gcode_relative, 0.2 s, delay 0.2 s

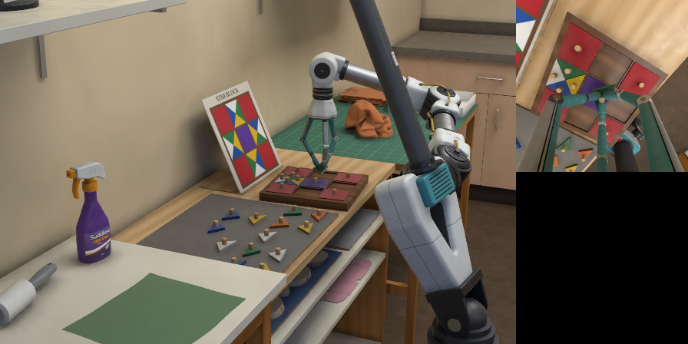R 597 -384 842, 0 0 -100, -98 -22 0, 7, tips 0 -10 198, 8 5 198, -9 5 198. Base. Camera -508 1644 1590, 52 -79 -32, -84 -55 0

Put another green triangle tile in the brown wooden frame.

G91 G1 X-0.2 Y-7.5 Z-14.1 A0.1 B-0.2 C0.4 S0.0
